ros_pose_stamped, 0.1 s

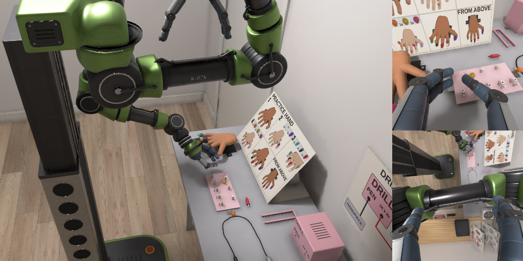R 277 -197 1628, 0 0 -100, 100 0 0, 126, tips 0 -75 146, 12 74 147, -12 74 147. L 450 105 884, 78 -11 -62, -24 -96 -13, 14, tips 0 16 145, 12 -16 147, -12 -15 146. Base. Camera 88 -982 2021, 19 74 -65, 98 -22 3
right_pose: {position: {x: 0.2765, y: -0.1971, z: 1.6279}, orientation: {x: -0.707, y: -0.707, z: 0.001, w: 0.001}}
right_gripper: {position: 0.1261}
right_thumb: {thumb_x: 0.0000, thumb_y: -0.0748, thumb_z: 0.1456}
right_index: {index_x: 0.0115, index_y: 0.0736, index_z: 0.1467}
right_middle: {middle_x: -0.0115, middle_y: 0.0736, middle_z: 0.1467}
left_pose: {position: {x: 0.4497, y: 0.1050, z: 0.8844}, orientation: {x: -0.890, y: 0.135, z: -0.435, w: 0.005}}
left_gripper: {position: 0.0144}
left_thumb: {thumb_x: 0.0000, thumb_y: 0.0162, thumb_z: 0.1452}
left_index: {index_x: 0.0115, index_y: -0.0157, index_z: 0.1467}
left_middle: {middle_x: -0.0115, middle_y: -0.0149, middle_z: 0.1462}
base: {forward: 0.0000, left: 0.0000, turn_left: 0.000}

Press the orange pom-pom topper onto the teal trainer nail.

right_pose: {position: {x: 0.2765, y: -0.1975, z: 1.6279}, orientation: {x: -0.707, y: -0.707, z: 0.001, w: 0.001}}
left_pose: {position: {x: 0.4674, y: 0.0536, z: 0.8796}, orientation: {x: -0.927, y: 0.078, z: -0.368, w: -0.013}}
left_gripper: {position: 0.0141}
left_thumb: {thumb_x: 0.0000, thumb_y: 0.0164, thumb_z: 0.1453}
left_index: {index_x: 0.0115, index_y: -0.0158, index_z: 0.1471}
left_middle: {middle_x: -0.0115, middle_y: -0.0145, middle_z: 0.1462}
base: {forward: 0.0000, left: -0.0001, turn_left: 0.000}
